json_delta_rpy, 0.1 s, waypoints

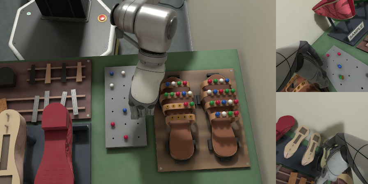R 631 55 301, 0 0 -100, 100 0 0, 104, tips 9 -10 133, 25 112 135, 7 113 135, -11 113 131. L 592 453 57, 7 0 -100, -99 12 -7, 8, tips 17 -34 122, 18 -68 124, 7 -47 80, -11 -43 71. Base. Camera 862 483 839, -37 -5 -93, -9 100 -2

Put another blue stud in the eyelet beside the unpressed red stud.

{"right": {"position": {"x": -0.3, "y": 0.4, "z": 0.1}, "rotation": {"roll": 0.1, "pitch": -0.1, "yaw": 0.0}}, "left": {"position": {"x": 2.0, "y": -35.4, "z": -21.8}, "rotation": {"roll": 0.0, "pitch": -0.3, "yaw": -0.1}, "thumb": {"thumb_x": -0.1, "thumb_y": 0.2, "thumb_z": 0.7}, "index": {"index_x": 0.0, "index_y": -0.2, "index_z": -0.1}, "middle": {"middle_x": -0.1, "middle_y": -0.2, "middle_z": 0.2}, "ring": {"ring_x": 0.0, "ring_y": 0.1, "ring_z": -1.4}}, "base": {"forward": 0.1, "left": 0.2, "turn_left": 0.0}}
